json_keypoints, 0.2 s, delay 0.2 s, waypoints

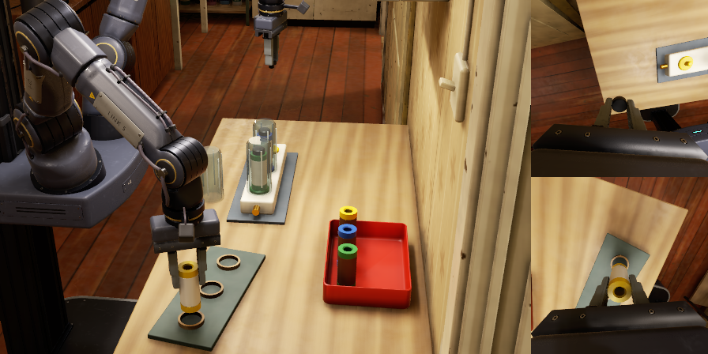R 419 -512 97, 0 0 -100, -93 -36 0, 34. L 456 350 213, -1 0 -100, -27 -96 0, 26. Base. Camera 700 -1549 839, -12 88 -46, 99 13 -1
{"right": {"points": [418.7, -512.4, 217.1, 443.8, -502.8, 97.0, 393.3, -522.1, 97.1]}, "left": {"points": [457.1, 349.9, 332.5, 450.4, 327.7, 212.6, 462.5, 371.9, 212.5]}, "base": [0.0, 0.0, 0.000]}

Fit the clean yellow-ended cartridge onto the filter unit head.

{"right": {"points": [411.8, -427.2, 258.3, 421.0, -423.1, 138.3, 402.5, -431.8, 138.4]}, "left": {"points": [456.7, 350.7, 332.4, 453.8, 340.7, 212.5, 458.9, 360.0, 212.4]}, "base": [0.1, 0.0, 0.000]}
